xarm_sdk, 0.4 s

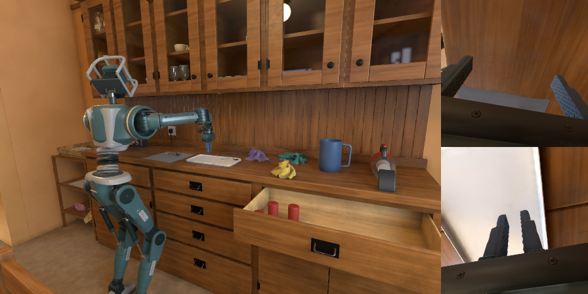R 538 -278 246, 0 1 -100, 99 10 0, 18. L 426 300 304, 1 -1 -100, 100 4 1, 110. Base. Camera -770 -1289 599, 80 56 -20, 57 -82 -3
right.set_servo_cartesian([538.2, -278.1, 246.1, 179.9, -0.4, 95.7])
right.set_gripper_position(139)
left.set_servo_cartesian([425.9, 299.6, 304.0, 179.6, 0.5, 92.0])
left.set_gripper_position(850)
base.move(0.0, 0.0, 0.0)

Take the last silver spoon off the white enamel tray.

right.set_servo_cartesian([553.0, -357.7, 246.1, 179.9, -0.5, 96.3])
base.move(-0.1, -0.2, 0.0)
